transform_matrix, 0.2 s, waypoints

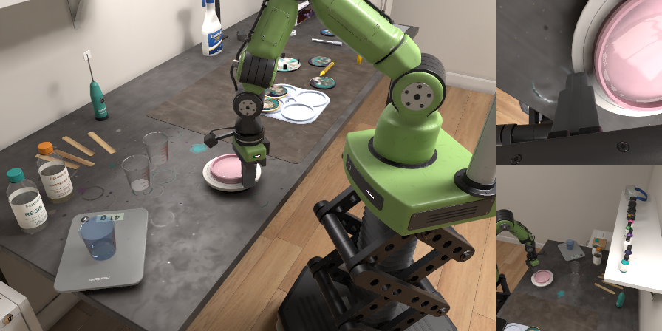R 356 -100 39, 1 -1 -100, 11 -99 1, 0. Camera 561 700 691, -20 -78 -59, -97 25 -1
matrix: 0.994 0.112 0.007 0.356 0.112 -0.994 -0.007 -0.100 0.006 0.008 -1.000 0.039; gripper: 0.000

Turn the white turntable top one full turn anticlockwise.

matrix: 0.994 0.110 0.003 0.326 0.110 -0.994 -0.001 -0.113 0.003 0.001 -1.000 0.036
